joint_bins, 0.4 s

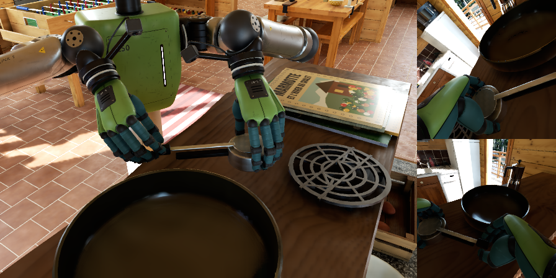R joints 94 50 -72 121 62 -79 106, 541 -112 1206, 21 53 -82, 92 -39 -1, 22, tips 15 28 124, 21 64 126, 4 65 125, -12 65 122, -27 67 109. L joints 94 26 -73 93 64 -87 53, 608 44 1181, 0 0 -100, -98 19 0, 75, tips 15 -3 125, 21 -93 125, 4 -93 125, -13 -88 122, -27 -86 110. Camera 1019 -258 1542, -74 39 -55, 47 88 -1

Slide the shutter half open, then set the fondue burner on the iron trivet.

126 127 127 128 125 129 130 28 128 132 128 128 127 128 128 123 128 128 123 128 128 123 128 128 128 128 128 127 127 130 160 128 128 128 128 128 128 127 129 128 128 131 128 128 128 128
